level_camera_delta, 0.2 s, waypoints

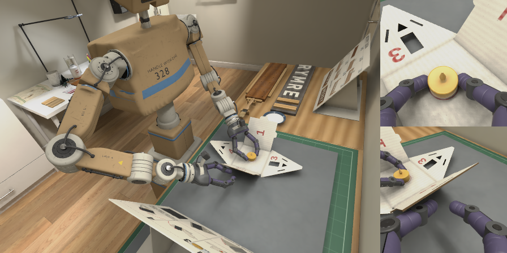R 53 594 470, 86 46 23, 26 0 -97, 14, tips 0 -16 146, 0 15 147. L 156 658 612, 33 59 -74, -92 0 -40, 32, tips 0 24 146, 0 -25 146. Base. Camera 1529, -9 61 79, 99 14 0

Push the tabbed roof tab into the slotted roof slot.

R501499501500500500501t500500500i500500501 L500500500500500500499t500501500i500499500 B500500500
